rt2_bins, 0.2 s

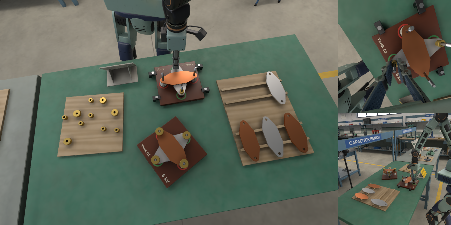R 289 255 66, 0 0 -100, 98 21 0, 16. Base. Camera 687 334 602, -31 -10 -94, -22 97 -3

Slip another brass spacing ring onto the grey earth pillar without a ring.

0 128 128 128 128 128 128 205 128 128 128
